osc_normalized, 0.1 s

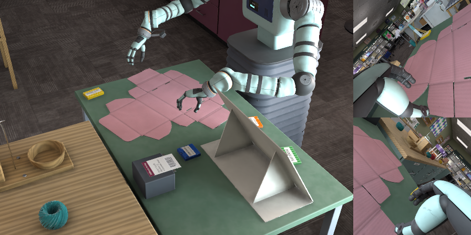R 585 -212 902, 14 8 -99, 92 37 16, 48, tips 13 10 104, 18 71 105, 3 71 105. L 539 191 875, 19 -13 -97, -82 52 -23, 48, tips 13 -10 104, 18 -70 105, 3 -71 105. Base. Camera 1258 1459 1901, -37 -71 -59, -88 47 0

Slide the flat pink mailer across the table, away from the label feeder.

[0.119, 0.090, -0.023, 0.010, -0.026, 0.063, -0.25, 0.000, 0.000, 0.000, 0.000, 0.000, 0.000, 0.000, 0.000, 0.000, 0.005, 0.009, -0.010, -0.003, -0.004, -0.004, -0.23, 0.000, 0.000, 0.000, 0.000, 0.000, 0.000, 0.000, 0.000, 0.000, 0.000, 0.000, 0.000]
